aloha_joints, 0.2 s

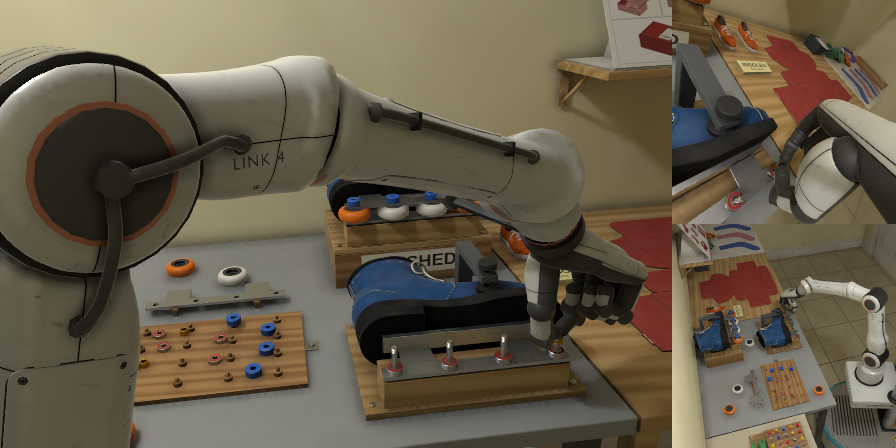R joints 40 8 102 -12 38 -5, 549 -387 87, 1 0 -100, 74 -67 1, 0, tips 25 51 155, 27 79 157, 9 64 89, -15 61 79, -31 60 72. Torso joints 318. Base. Camera -110 -239 516, 90 20 -38, 19 -98 -5
[0.694, 0.141, 1.785, -0.217, 0.655, -0.092, 0.00, 0.025, 0.051, 0.155, 0.027, 0.079, 0.157, 0.009, 0.064, 0.089, -0.015, 0.061, 0.079, -0.031, 0.060, 0.072, 0.318, 0.000, 0.000, 0.000]

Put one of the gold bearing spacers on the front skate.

[0.693, 0.148, 1.802, -0.212, 0.625, -0.080, 0.00, 0.025, 0.061, 0.151, 0.028, 0.069, 0.153, 0.009, 0.064, 0.089, -0.015, 0.062, 0.079, -0.031, 0.060, 0.072, 0.318, 0.000, 0.000, 0.000]
